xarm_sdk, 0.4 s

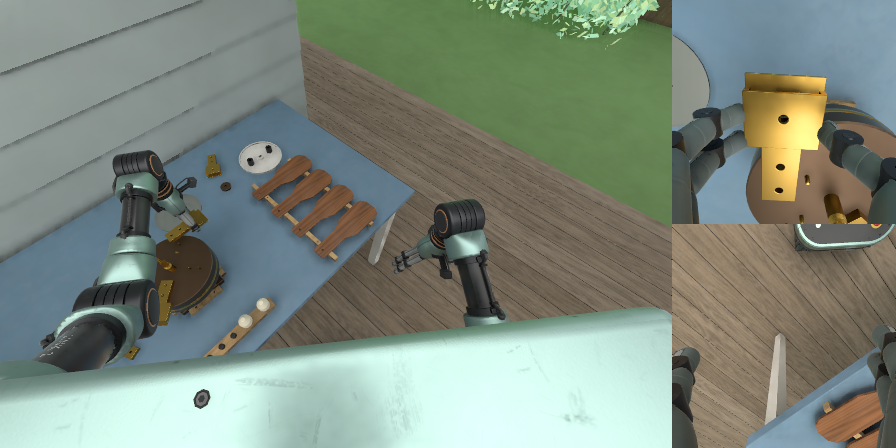R 358 -270 179, 0 0 -100, 0 100 0, 126, tips 0 -75 146, 12 74 147, -12 74 147. L 564 385 174, 2 1 -100, -76 -65 -2, 52, tips 0 34 145, 12 -35 146, -12 -35 146. Base. Camera 120 -6 850, 50 -5 -87, -10 -99 0
right.set_servo_cartesian([358.2, -269.7, 179.0, -180.0, -0.1, -180.0])
right.set_gripper_position(850)
right.move_thumb(0.0, -74.9, 145.6)
right.move_index(11.5, 73.6, 146.7)
right.move_middle(-11.5, 73.6, 146.7)
left.set_servo_cartesian([564.5, 384.6, 173.6, -179.0, -0.2, -49.6])
left.set_gripper_position(349)
left.move_thumb(0.0, 33.6, 144.9)
left.move_index(11.5, -35.1, 146.4)
left.move_middle(-11.5, -35.2, 146.2)
base.move(0.0, 0.0, 0.0)

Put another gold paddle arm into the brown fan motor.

right.set_servo_cartesian([358.2, -269.9, 179.0, -180.0, -0.1, -180.0])
left.set_servo_cartesian([552.3, 415.3, 168.2, -179.8, -0.3, -16.2])
left.set_gripper_position(247)
left.move_thumb(0.0, 7.0, 136.9)
left.move_index(11.5, -11.6, 140.8)
left.move_middle(-11.5, -13.3, 141.2)
base.move(0.0, 0.1, 0.0)
